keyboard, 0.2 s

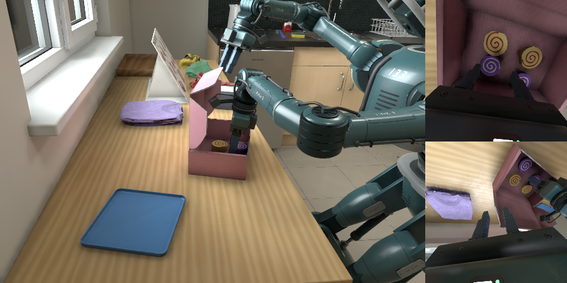R 52 249 1066, -36 91 -22, 53 0 -85, 30. L 75 437 869, -16 99 4, 13 -2 99, 66. Base. Camera 488, 2 43 90, 100 -4 0

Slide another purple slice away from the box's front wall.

L> d12 r2 w29
